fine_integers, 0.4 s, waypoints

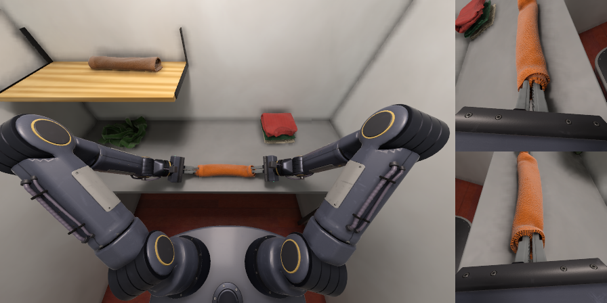R 427 -119 834, 28 76 -58, 89 2 45, 4. L 427 155 834, 30 -75 -59, -81 12 -57, 4. Base. Head 0 52. Camera 48 0 1468, 61 0 -79, 0 -100 0
42721,-11863,83409,-15870,-20237,-12531,370,42702,15507,83447,14593,-22113,13222,438,0,0,0,-4,9082

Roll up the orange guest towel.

42708,-11882,83378,-15909,-20235,-12491,0,42732,15510,83503,14612,-22102,13203,1938,9,11,0,23,9064
